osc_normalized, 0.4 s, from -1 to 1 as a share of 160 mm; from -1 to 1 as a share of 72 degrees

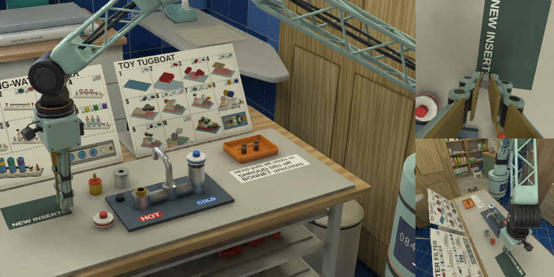R 833 -530 55, 0 0 -100, -2 -100 0, 15. Camera 1171 810 886, -44 -78 -44, -87 49 1

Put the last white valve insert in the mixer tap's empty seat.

[-0.218, 0.107, 0.224, 0.000, 0.000, 0.000, 1.00]
